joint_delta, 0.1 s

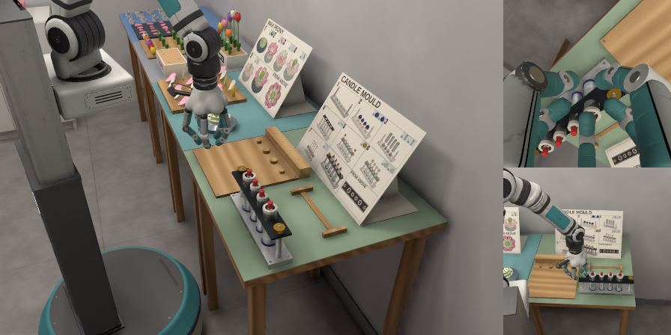R joints 58 14 131 1 35 -38, 268 -324 215, 0 0 -100, 94 -34 0, 36, tips 0 -26 147, 25 -8 147, 15 21 147, -16 21 147, -25 -8 146. Torso joints 785. Camera -177 -1219 799, 45 69 -56, 84 -54 0

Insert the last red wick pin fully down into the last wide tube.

done
